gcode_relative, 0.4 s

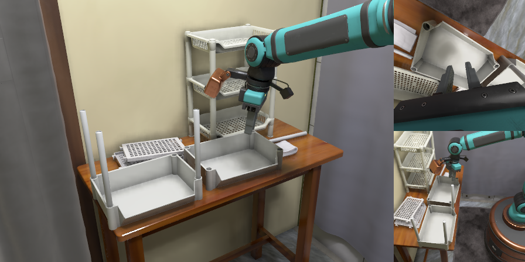R 605 107 155, 9 11 -99, -72 69 1, 26. Camera -232 623 598, 84 -35 -42, -40 -92 -3

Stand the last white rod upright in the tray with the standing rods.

G91 G1 X11.1 Y-63.4 Z-10.4 A8.2 B-6.6 C12.5 S26.1
